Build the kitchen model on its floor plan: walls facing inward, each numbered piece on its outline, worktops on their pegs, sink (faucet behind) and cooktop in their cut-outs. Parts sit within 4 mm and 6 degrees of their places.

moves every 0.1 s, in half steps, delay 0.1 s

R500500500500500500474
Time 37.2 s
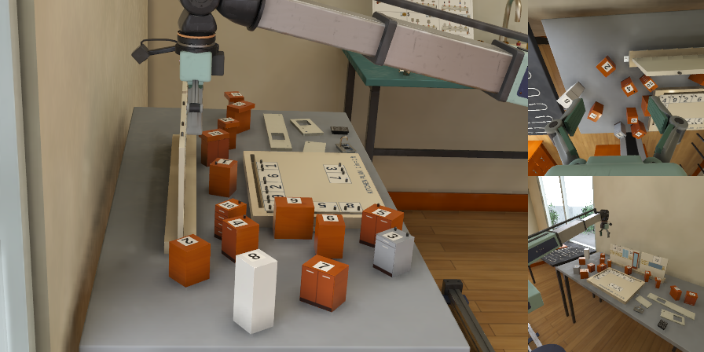C522 R479622599500600500493500600096e503571604

R500512498500494500500
R501530492500484500500
R500554486500470500500
R499574480500460500500
R498588476500452500500
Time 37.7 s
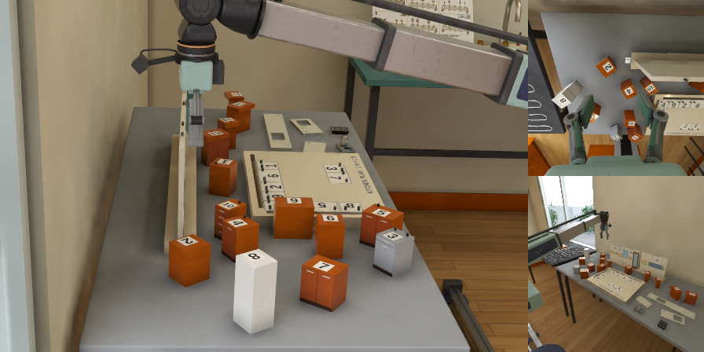C522 R479629597500600500481500598070e503577603

R498596474500448500500
R498596474500448500500
R500598474500448500500
R500598474500448500500
R500602476500450500500
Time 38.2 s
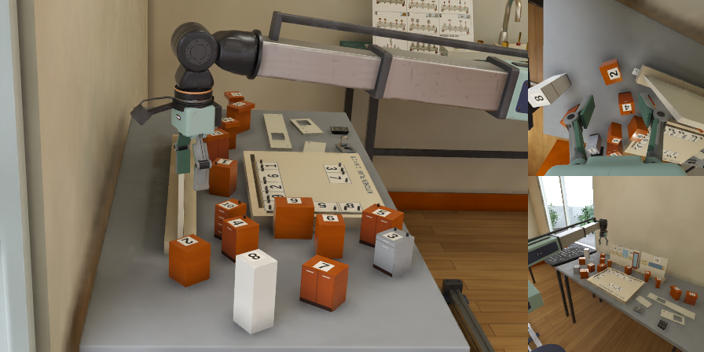C522 R479646592500600500451500587070e503590599

R499598482500460500500
R500586488500474500500
R499562494
R500536498
hold
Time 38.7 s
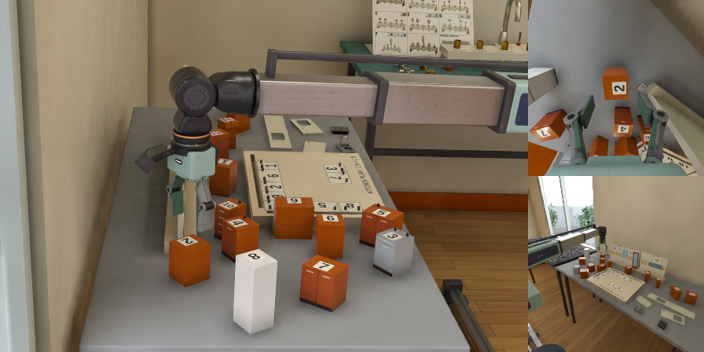C522 R479662589500600500433500575070e503606596

R500506500
hold
hold
R500522500
R500544500500498500500
R500562500
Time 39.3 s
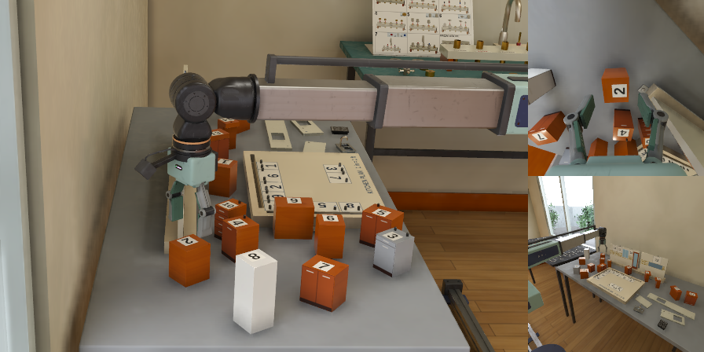C522 R479665589500600500433500574070e503609596

R500564500
R502558500
R502546500
R500528500
hold
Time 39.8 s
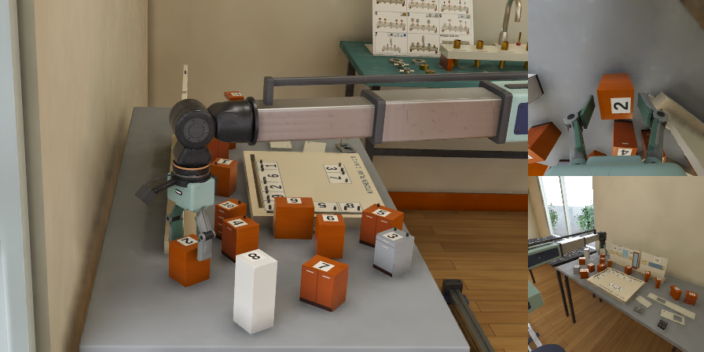C522 R479676589500600500433500574070e503619596

R500506500
R500502500500500500460
R500500500500500500460
R500500500500500500460
hold
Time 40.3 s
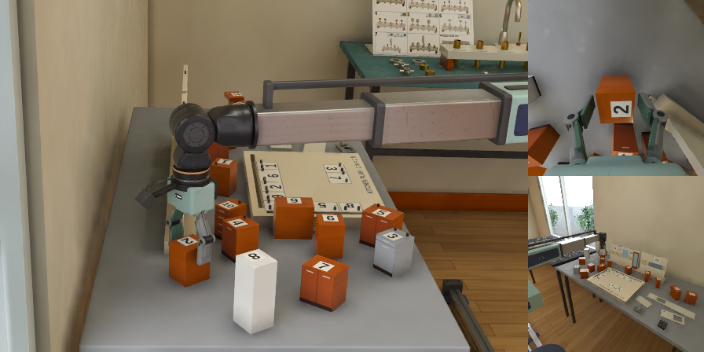C522 R479678589500600500433500574055e503620596

R500500500500500500460
R500500500498500500490
R500500500498500500490
R500500500500500500490
hold
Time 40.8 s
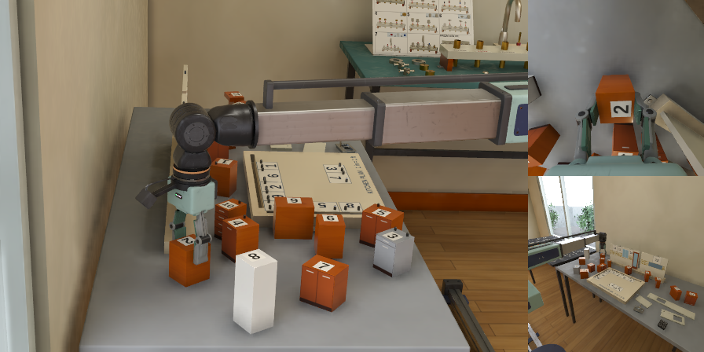C522 R479677589500600500433500574049e503620596

hold
hold
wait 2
R500472500
R503440504500504500500
R507404517500512500500
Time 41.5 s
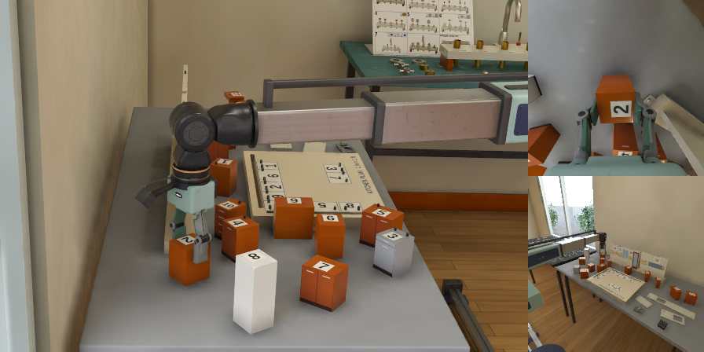C522 R479676589500600500433500574049e503620596

R513382532500522500500
R517370546500530500500
R522368555500536500500
R525378559500538500500
R525392561500542500500
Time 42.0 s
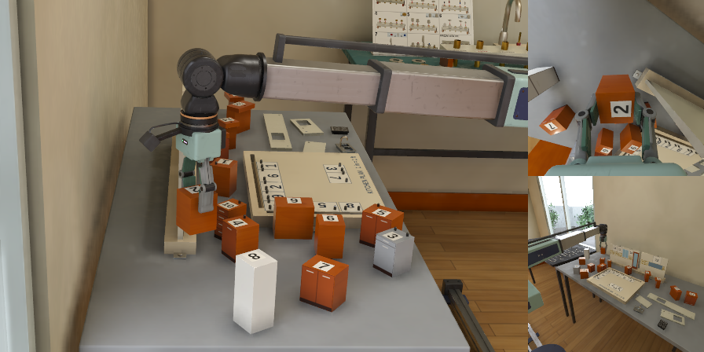C522 R482653597500600500446500584049e505601601

R526426567500544500500
R527460571500548500500
R529488575500548500500
R529504575500550500500
R530510576500550500500
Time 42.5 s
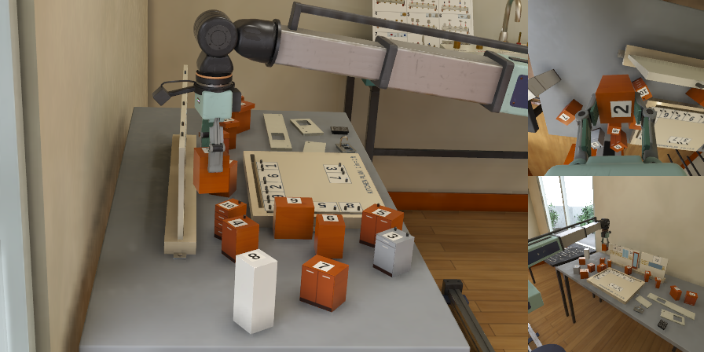C522 R487641611500600500478500597049e512589616

R532512576500552500500
R532514576500552500500
R532514576500550500500
R530514576502550500500
R530514576502550500500
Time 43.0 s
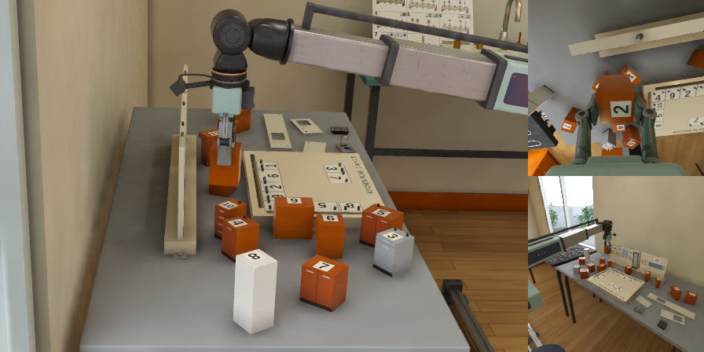C522 R493644625500600500509500600049e517591627

R530514576502552500500
R532514576500552500500
R532514576500552500500
R532514576500550500500
R530512576500550500500
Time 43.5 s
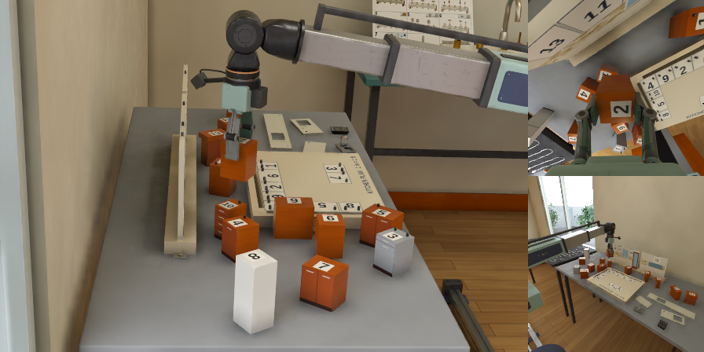C522 R499647640500600500543500590049e523593640

R530512576500550500500
R530512576500550500500
R532514576500552500500
R532514576500552500500
R532514576500552500500
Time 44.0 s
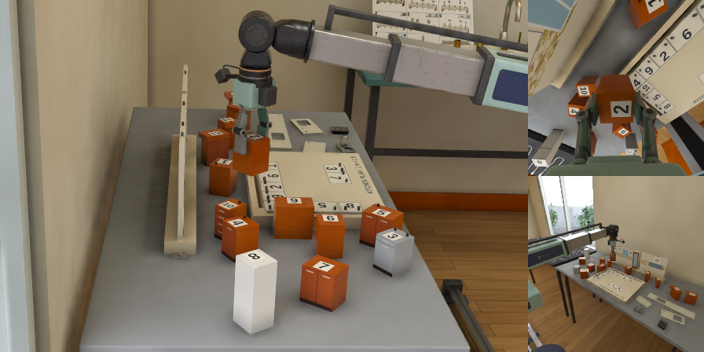C522 R504649655500600500571500570049e529596653

R530512576502550500500
R530512576502550500500
R530514576502550500500
R530514576500550500500
R530514576500550500500
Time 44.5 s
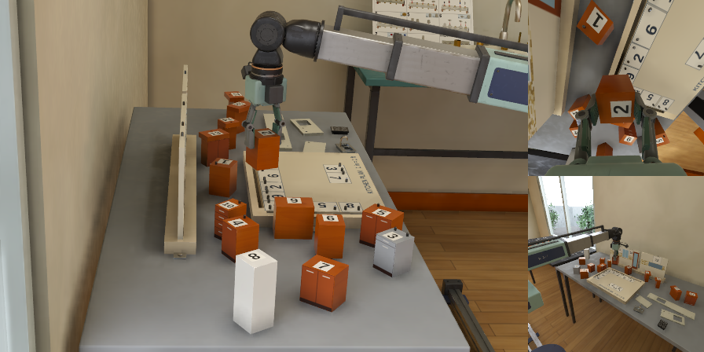C522 R511652672500600500592500539049e535599668

R529516575500550500500
R528524567500546500500
R524536555500538500500
R516546538500526500500
R509550523
